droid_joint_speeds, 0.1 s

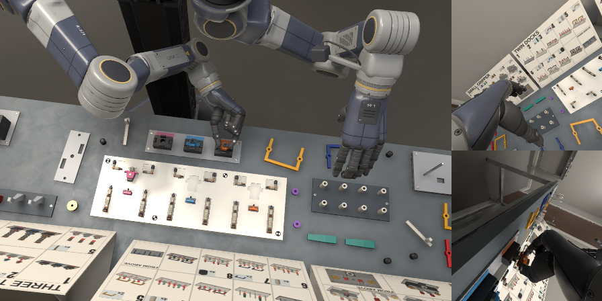R joints -52 82 -127 88 19 -88 46, 245 248 52, 93 -1 -37, -5 99 -15, 7, tips 15 31 124, 16 60 126, 7 45 62, -10 42 56, -22 42 51. L joints 93 64 -29 106 77 -115 -8, 309 480 280, 0 0 -100, -100 0 0, 96, tips 15 12 123, 21 -106 124, 4 -106 125, -13 -107 122, -28 -104 102. Torso joints 596. Base. Camera 628 273 1006, -36 -2 -93, -12 99 2

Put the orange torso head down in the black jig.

[-0.02, -0.01, 0.01, -0.04, 0.00, 0.01, -0.01, 1.00, 0.000, 0.000, 0.000, 0.000, 0.000, 0.000, 0.000, 0.000, 0.000, 0.000, 0.000, 0.000, 0.000, 0.000, 0.000, 0.00, -0.01, 0.00, 0.01, 0.00, 0.00, 0.00, 0.00, 0.000, 0.000, 0.000, 0.000, 0.000, 0.000, 0.000, 0.000, 0.000, 0.000, 0.000, 0.000, 0.000, 0.000, 0.000, 0.002, 0.000, 0.000, 0.00]
